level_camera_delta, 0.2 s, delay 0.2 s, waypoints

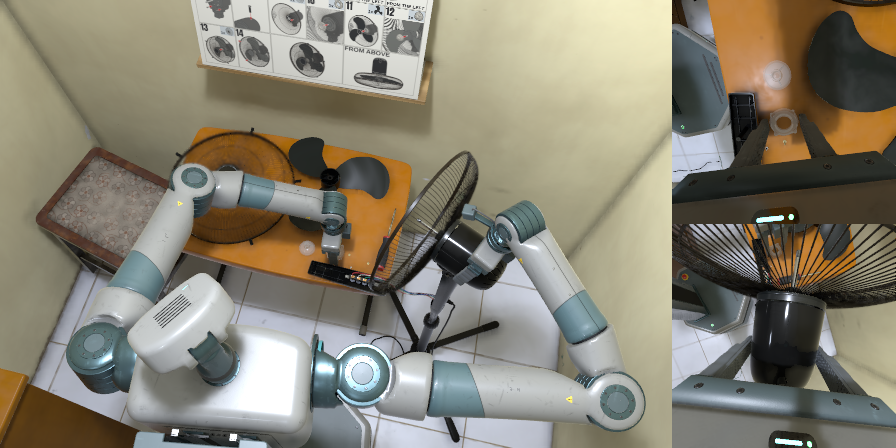R 272 1276 525, -14 98 13, 63 -1 78, 108. L -48 1592 689, 0 100 0, 15 0 99, 56. Base. Camera 2259, -3 90 44, 100 3 0

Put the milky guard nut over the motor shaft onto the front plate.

R500500500501501500490 L500501500500500500489 B500500500
